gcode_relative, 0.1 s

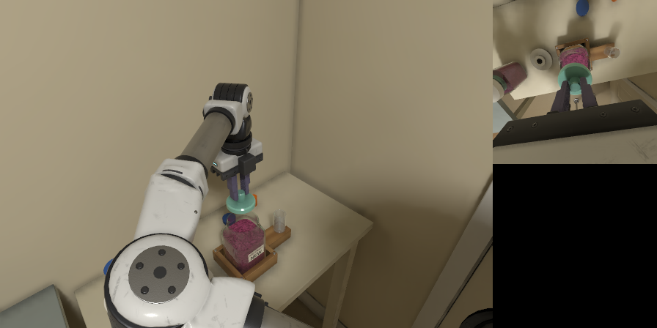R 726 -147 256, 0 -1 -100, -14 -99 1, 21. Camera 353 218 688, 57 -60 -56, -74 -67 -4

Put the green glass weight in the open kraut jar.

G91 G1 X0.0 Y0.0 Z-7.7 A0.0 B0.0 C0.0 S0.4
